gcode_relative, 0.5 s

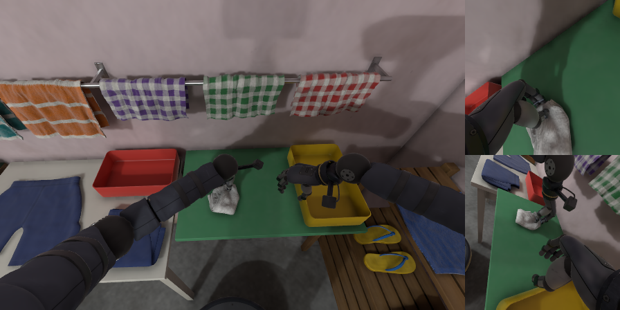R 469 -190 933, 0 0 -100, 53 85 0, 44, tips 15 18 124, 21 76 126, 4 77 125, -13 77 121, -27 79 109. L 541 16 851, -20 -4 -98, -96 -18 21, 3, tips 17 -41 122, 21 -59 125, 5 -58 125, -13 -53 121, -28 -55 109. Base. Head 0 50. Camera 127 0 1534, 64 0 -77, 0 -100 0

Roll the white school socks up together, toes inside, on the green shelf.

T1 G91 G1 X0.0 Y0.0 Z0.0 A0.0 B0.0 C0.0 S43.8
T2 G91 G1 X-4.7 Y1.7 Z10.6 A-0.5 B4.7 C0.0 S0.0
